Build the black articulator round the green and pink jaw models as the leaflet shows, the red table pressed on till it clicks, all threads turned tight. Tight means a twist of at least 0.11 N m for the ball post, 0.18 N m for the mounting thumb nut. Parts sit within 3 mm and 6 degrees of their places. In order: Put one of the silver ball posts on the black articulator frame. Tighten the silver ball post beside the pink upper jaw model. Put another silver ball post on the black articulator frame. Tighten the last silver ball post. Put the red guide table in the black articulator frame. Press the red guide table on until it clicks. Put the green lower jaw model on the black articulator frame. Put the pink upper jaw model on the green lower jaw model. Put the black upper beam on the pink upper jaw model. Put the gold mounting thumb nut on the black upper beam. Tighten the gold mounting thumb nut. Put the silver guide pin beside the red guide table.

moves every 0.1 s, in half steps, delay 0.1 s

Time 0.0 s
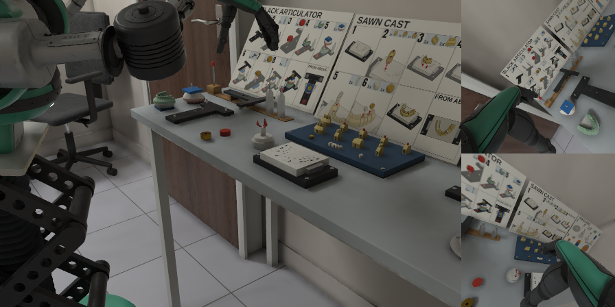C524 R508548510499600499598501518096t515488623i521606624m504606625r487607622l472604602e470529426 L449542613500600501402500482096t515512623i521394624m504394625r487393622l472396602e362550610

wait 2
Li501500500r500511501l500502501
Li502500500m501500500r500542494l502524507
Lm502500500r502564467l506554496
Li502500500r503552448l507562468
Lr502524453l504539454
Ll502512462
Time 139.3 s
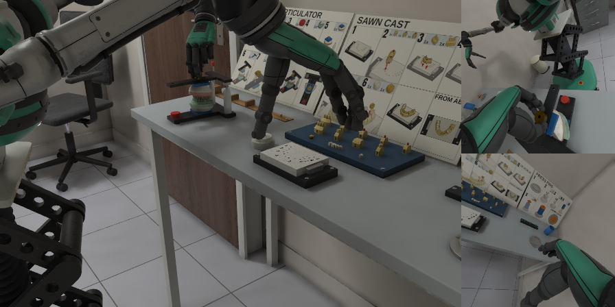C524 R522552388500600500597500524096t515488623i521606624m504606625r487607622l472604602e434530333 L477574570501600500538500593019t516472624i525439626m505437625r490457556l478458551e411513571

L499500497501526503500
hold
hold
L499500497501498503500t499490498i499506499m500504499
L497500497501494503500t500498500i500501500m500501500
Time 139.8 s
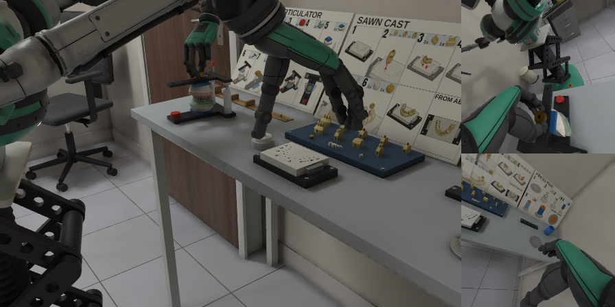C524 R522552388500600500597500524096t515488623i521606624m504606625r487607622l472604602e433530333 L477574570501600499547500588019t516472624i525439626m505437625r490457556l478458551e414513570

L497500497501478503500t500501500i500499500m500499500
L499502497501456503500t500501500i500498500m500499500
L500502500502424501500t500501499m500498499
L500500500502398501500t500502500i500497500m500497500
L498498499500384500500t500504500i499496500m500496500
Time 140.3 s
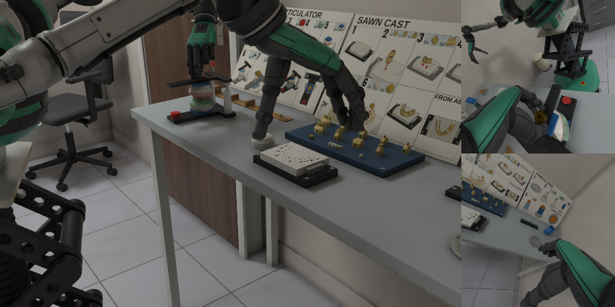C524 R522552388500600500597500524096t515488623i521606624m504606625r487607622l472604602e434530333 L477574570500600501500499600025t515475624i525436626m505435625r490457556l478458551e402513575

L498498499500382500500i499496499
L499498497500384500500t500501500i500496499r500501502l500501501
L501498498500388500500t500498500i500497499r500503503l500502505
L502500496498394499500m501499500r500502506l500501504
L502500496500400500500r500501504l500501503
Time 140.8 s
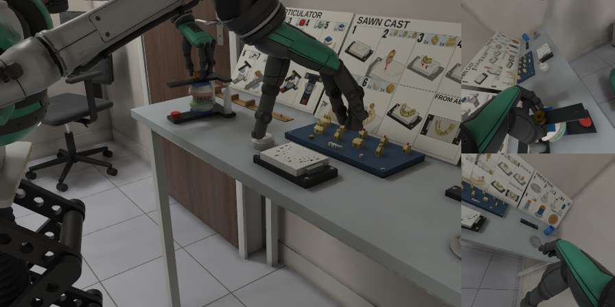C524 R522552388500600500597500524096t515488623i521606624m504606625r487607622l472604602e434530333 L477574570499600500416499554030t515476625i524431625m506432625r490460559l478460554e375521581

L502500496500402500500i499500500r500500503l501501504
L503498499502400501500r500500502l501501504
L502498501502400501500r500500502l501500504
L501498503502398501500r500500502l500500502
L498500504502396501500r500500502
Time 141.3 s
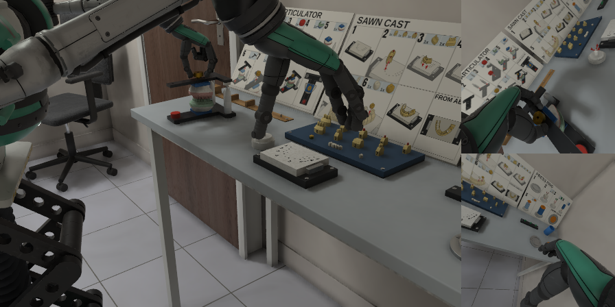C524 R522552388500600500597500524096t515488623i521606624m504606625r487607622l472604602e434530333 L477574570500600499404499470030t515475625i524431625m506431625r490460564l479461559e370527581

L498500504503390503500r500500502
L498502506502384505500e591382477
L498500504503380503500
L498500504503380503500
L498498504503380503500
